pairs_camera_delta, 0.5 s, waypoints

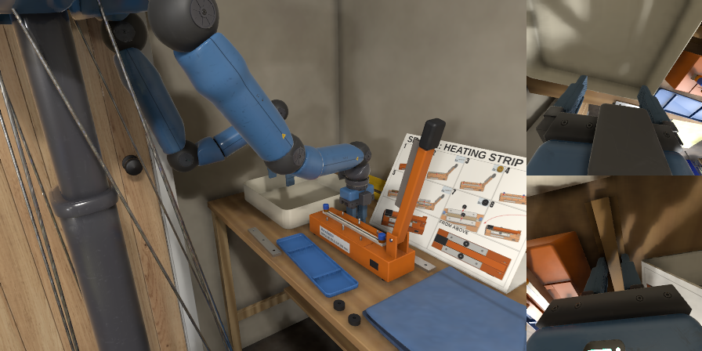R 289 148 1151, 8 94 34, 88 -23 43, 28. L 60 8 1247, 8 94 34, 53 25 -81, 94. Base. Camera 1347, -8 -94 -34

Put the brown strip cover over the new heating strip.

R: position x=+0 y=-2 z=+0 grip=-28 | base forward=+0 left=+0 turn_left=+0.0
